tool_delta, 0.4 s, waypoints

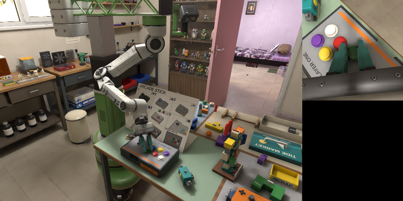R -23 611 721, 22 72 -66, -95 -1 -32, 23. Base. Camera 686, 0 43 90, 100 1 0

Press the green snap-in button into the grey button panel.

R493500507501500500477 B500500500
